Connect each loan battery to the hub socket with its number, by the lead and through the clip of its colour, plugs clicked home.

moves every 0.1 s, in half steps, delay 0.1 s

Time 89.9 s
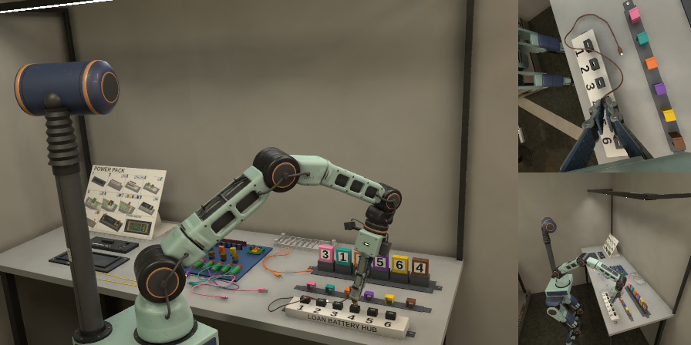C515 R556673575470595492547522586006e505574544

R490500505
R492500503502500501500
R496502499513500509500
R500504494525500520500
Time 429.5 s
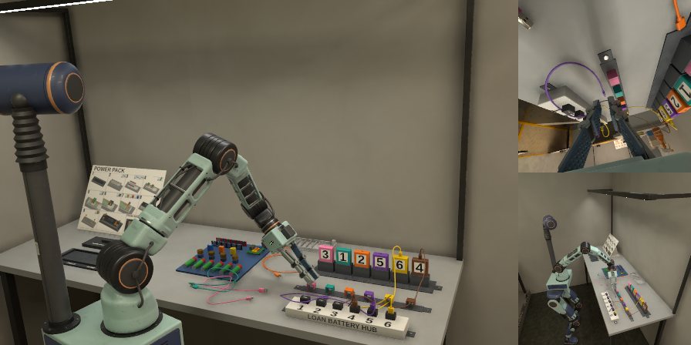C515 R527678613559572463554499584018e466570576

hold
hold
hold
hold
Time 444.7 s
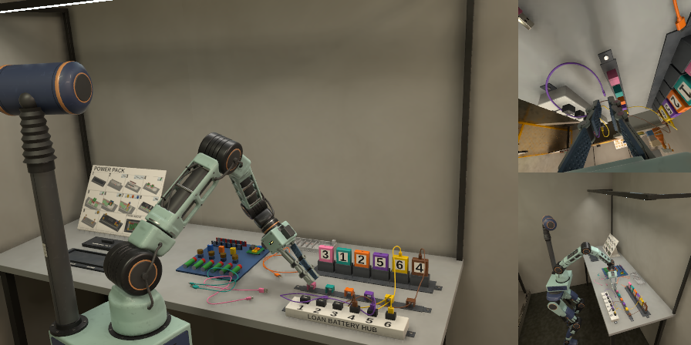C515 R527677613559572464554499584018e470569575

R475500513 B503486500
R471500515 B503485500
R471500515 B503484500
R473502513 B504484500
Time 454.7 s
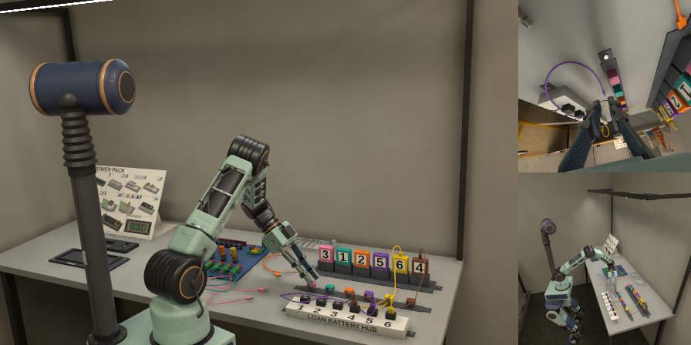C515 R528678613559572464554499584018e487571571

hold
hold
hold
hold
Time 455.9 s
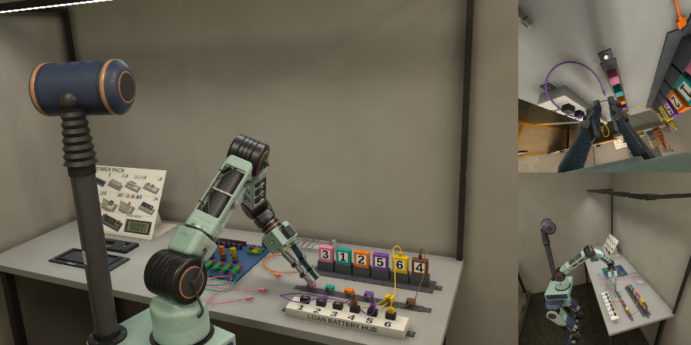C515 R528678613559572464554499584018e487571571

hold
hold
hold
hold
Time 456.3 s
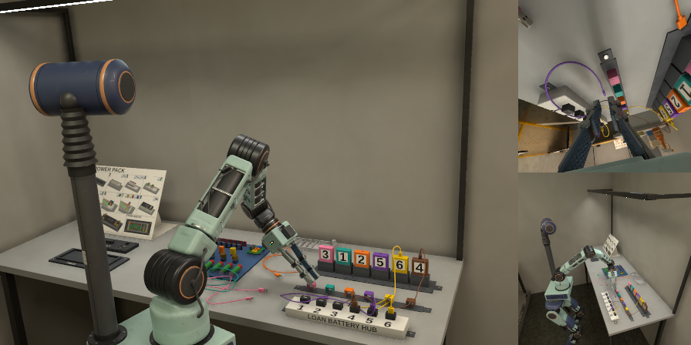C515 R528678613559572464554499584018e487571571

hold
hold
hold
hold
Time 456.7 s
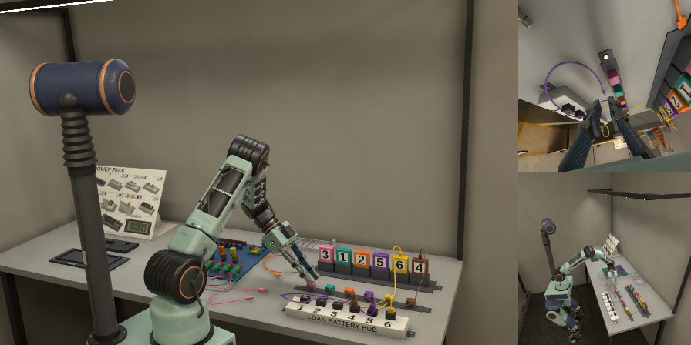C515 R528678613559572464554499584018e487571571

hold
hold
hold
hold
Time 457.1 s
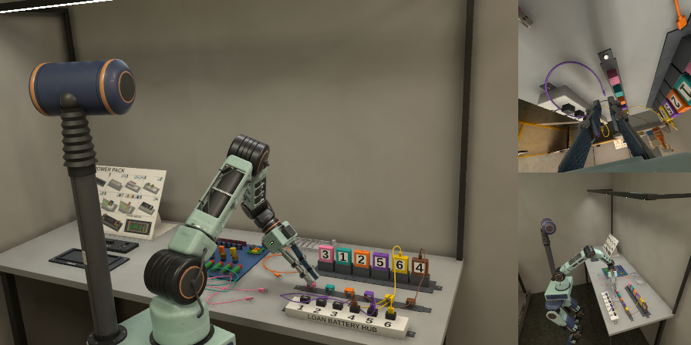C515 R528678613559572464554499584018e487571571

hold
hold
hold
R508512494494498492494
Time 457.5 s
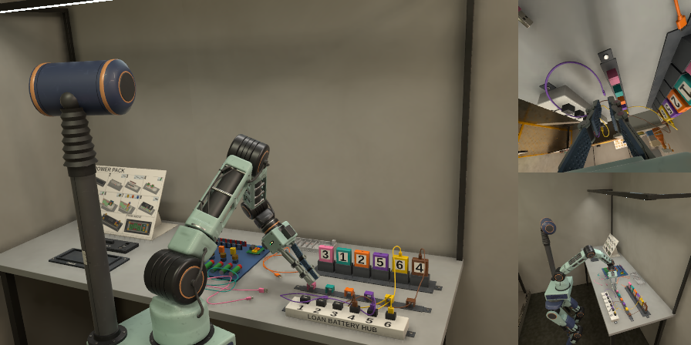C515 R528678613559572464554499584018e487571571

R516524488489496482500
R524538484486494474500
R527542481483494471500
R522536484487496481500
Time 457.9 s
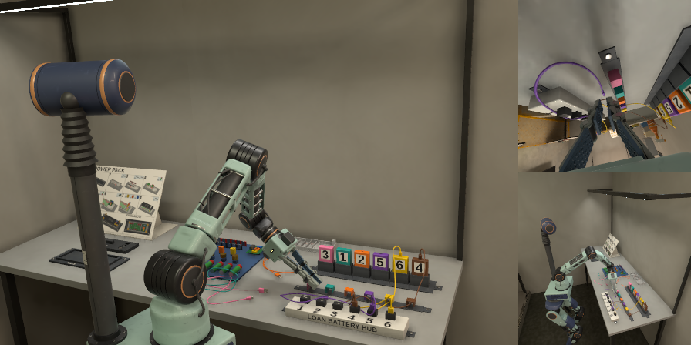C515 R532683610570559460551499586012e485580580

R514522493495498490500
R507514495
R501514498
R500510500
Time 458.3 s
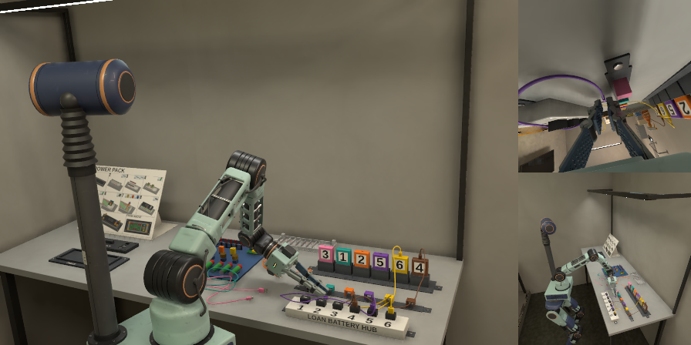C515 R534688609574552458550499587012e485584583

R500508500
R500506500
hold
hold
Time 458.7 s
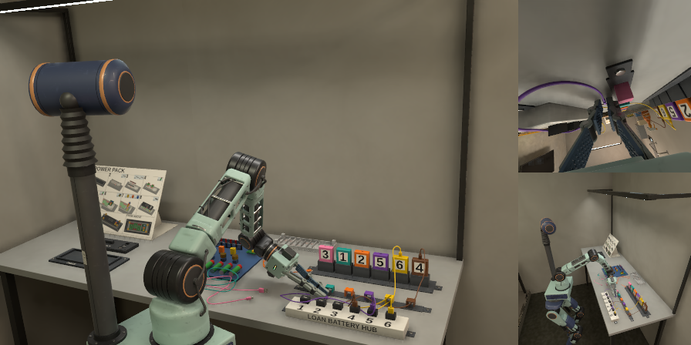C515 R534689609574552458550499587012e485585583

hold
R500502500
R500500500
hold
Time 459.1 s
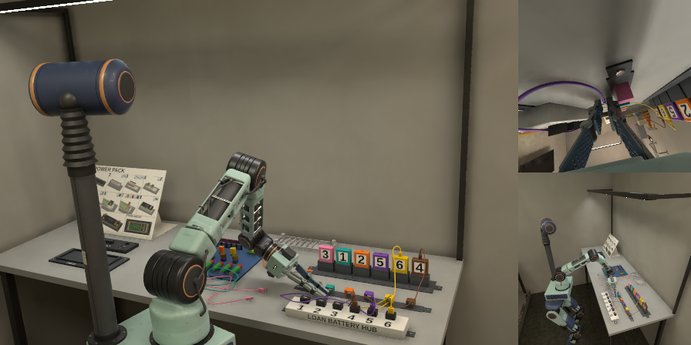C515 R535689609574552458550499587012e485585583

R500502500
R500502500502500501488
hold
R499502502
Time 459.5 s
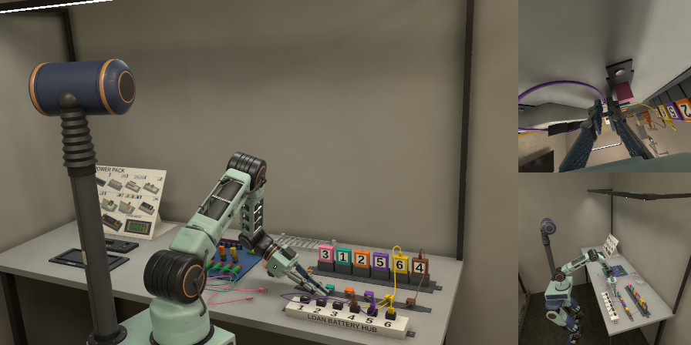C515 R534689608574553459550499587006e485584582

hold
hold
hold
hold
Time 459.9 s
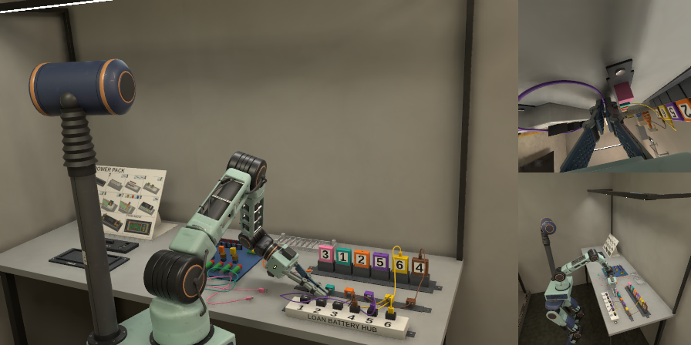C515 R534689609574553459550499587005e485584583

hold
hold
hold
hold
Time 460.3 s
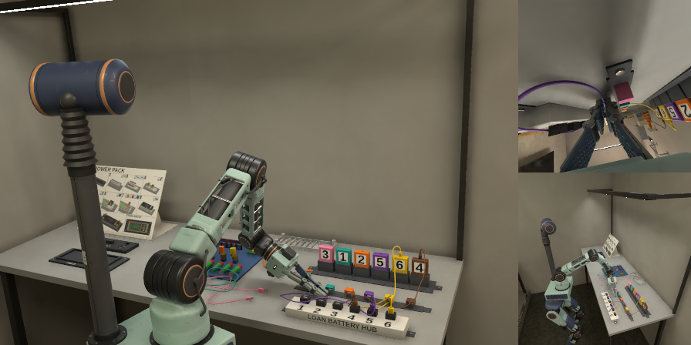C515 R534689609574553459550499587005e485584583

hold
hold
R500494500
R501484498
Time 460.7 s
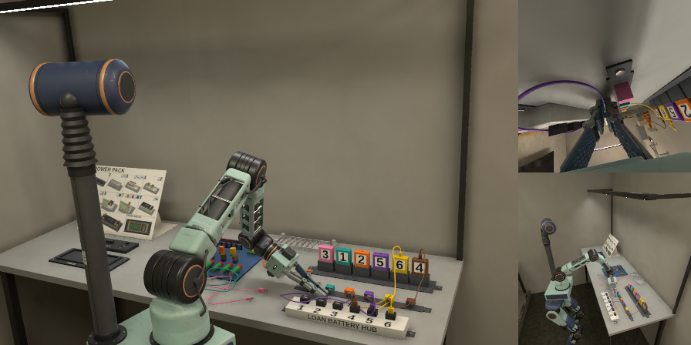C515 R534689609574553459550499587005e485584582

R501462498
R500440503e497464479
R498418506e494454471
R498404509e487448470
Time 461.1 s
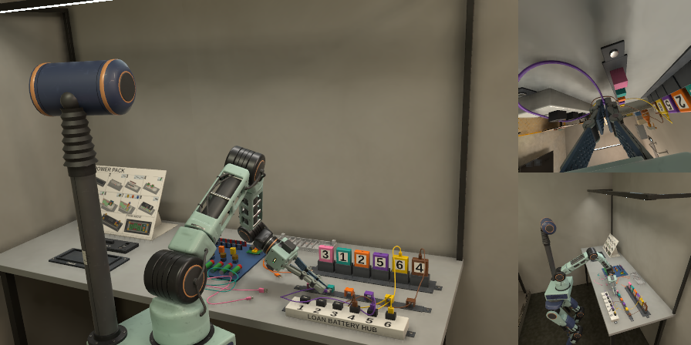C515 R534679609574553459549499587005e484576578

R495388514e479444466
R494378519e476444463
R494376522499500502500e476448463
R497380521500500503500e479456466
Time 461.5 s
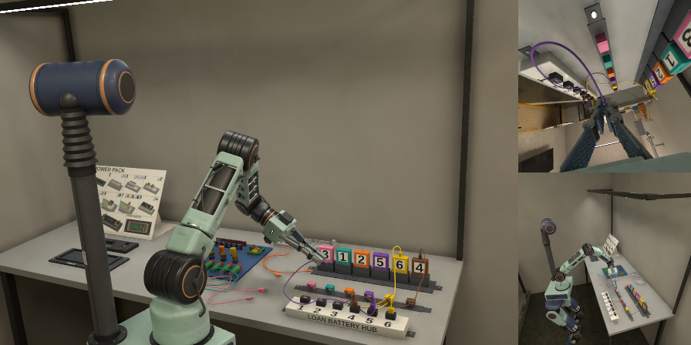C515 R533654612574554459549499587005e479563569

R500390521502498504500e482464469
R501402520502498504500e484472473
R501428514e489482482
R501458508502500501500
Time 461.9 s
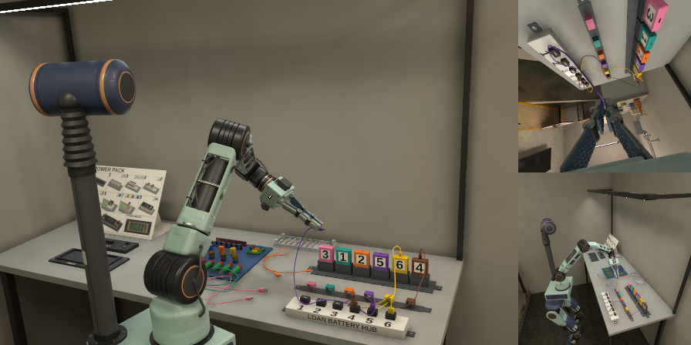C515 R532631616572557461549499587005e476557563

R500482506
hold
hold
hold
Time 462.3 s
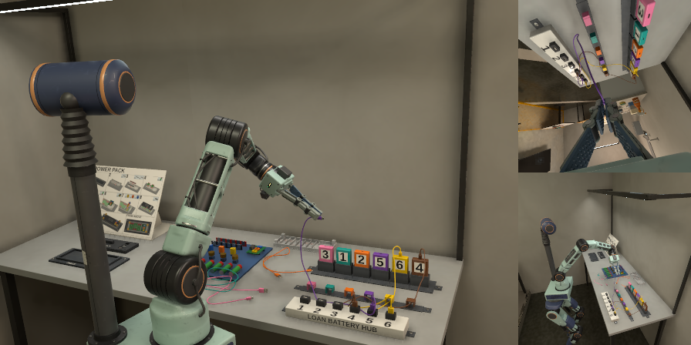C515 R532628617572558461549499587005e475556563

hold
hold
hold
hold
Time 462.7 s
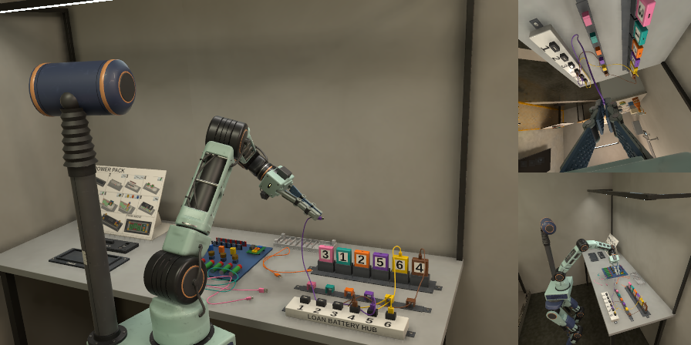C515 R532628617572558461549499587005e475556563

hold
hold
hold
hold
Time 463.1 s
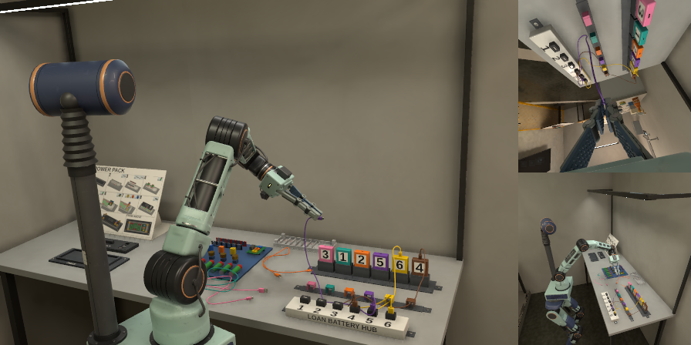C515 R532628617572558461549499587005e475556563

hold
hold
hold
hold
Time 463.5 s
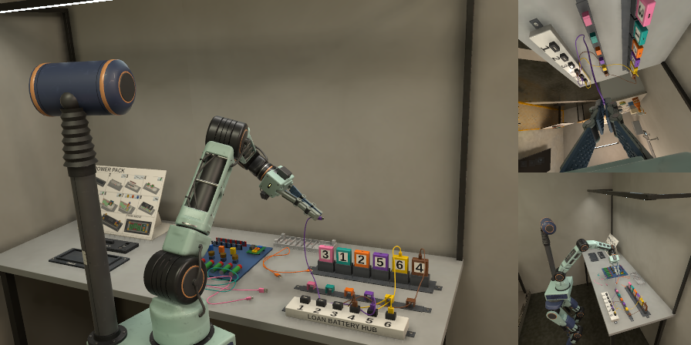C515 R532628617572558461549499587005e475556563

hold
hold
hold
hold
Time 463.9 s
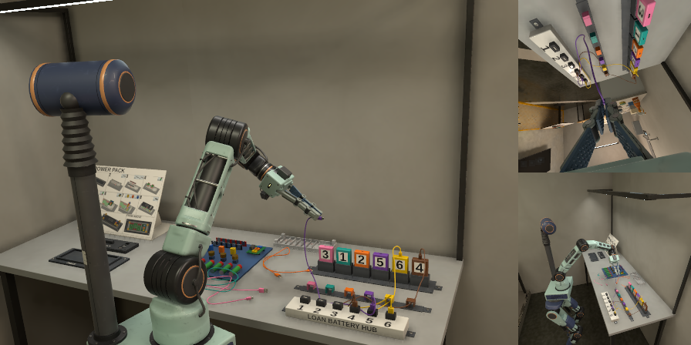C515 R532628617572558461549499587005e475556563

hold
hold
hold
hold
